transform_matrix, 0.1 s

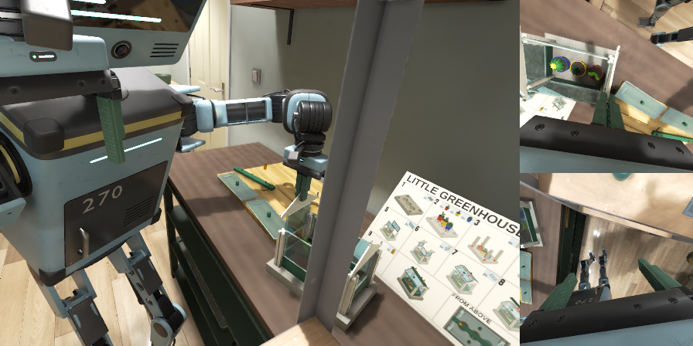R 367 -228 466, 0 0 -100, 0 -100 0, 110. L 453 264 231, 0 0 -100, -97 25 -1, 2. Base. Camera 657 -350 600, -43 79 -44, 86 50 7
right matrix: 1.000 0.000 0.000 0.367 0.000 -1.000 0.000 -0.228 0.000 0.000 -1.000 0.466; gripper: 0.110
left matrix: -0.248 -0.969 0.004 0.453 -0.969 0.247 -0.004 0.264 0.003 -0.005 -1.000 0.231; gripper: 0.002
base: 0.000 0.000 0.000

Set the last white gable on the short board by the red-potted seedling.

right matrix: 1.000 0.000 0.000 0.367 0.000 -1.000 0.000 -0.228 0.000 0.000 -1.000 0.467
left matrix: -0.248 -0.969 0.004 0.453 -0.969 0.248 -0.004 0.264 0.003 -0.005 -1.000 0.205; gripper: 0.000
